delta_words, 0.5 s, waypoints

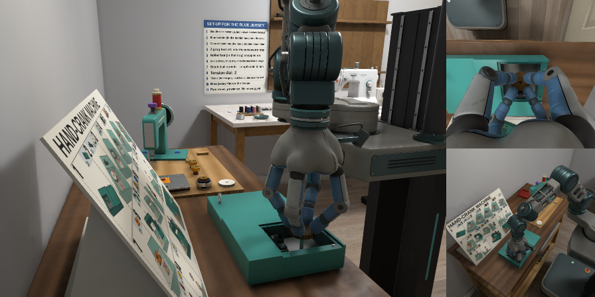R 131 260 511, 0 100 0, -48 0 -88, 23, tips 0 -21 155, 21 0 155, 0 20 155, -21 0 155. Base. Camera 324, 0 26 97, 100 0 0

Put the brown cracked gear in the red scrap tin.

R left 58 up 56 away 50 tipnear 1 cw 8 tipleft 1 close 15t500505498i491500496m500490496r508500496 B500500500
